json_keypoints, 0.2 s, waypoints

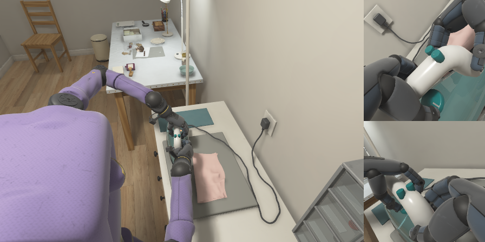R 444 247 933, -37 78 -50, 91 43 -1, 26, tips 17 19 105, 26 60 106, 7 61 106. L 459 319 933, 1 0 -100, -94 33 -1, 28, tips 17 -17 106, 26 -61 107, 7 -61 107. Camera 339 -396 1652, 14 74 -66, 98 -20 -1
{"right": {"points": [488.3, 152.9, 993.4, 422.9, 236.8, 933.4, 464.6, 256.4, 933.0], "thumb": [17.0, 18.8, 105.4], "index": [26.3, 60.5, 106.4], "middle": [7.2, 60.5, 106.4]}, "left": {"points": [458.0, 319.3, 1053.2, 436.1, 326.7, 932.9, 481.8, 310.8, 933.4], "thumb": [16.7, -17.2, 105.9], "index": [26.3, -61.2, 106.7], "middle": [7.2, -61.2, 106.7]}}

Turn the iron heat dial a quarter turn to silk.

{"right": {"points": [488.6, 152.8, 993.6, 429.9, 240.0, 933.6, 458.3, 253.3, 933.5], "thumb": [19.5, 56.8, 89.4], "index": [26.3, 34.2, 93.4], "middle": [7.2, 44.6, 100.4]}, "left": {"points": [458.4, 319.2, 1052.7, 438.2, 332.0, 932.5, 480.4, 305.9, 932.9], "thumb": [16.7, -13.2, 105.9], "index": [26.3, -67.3, 106.7], "middle": [7.2, -67.3, 106.7]}}
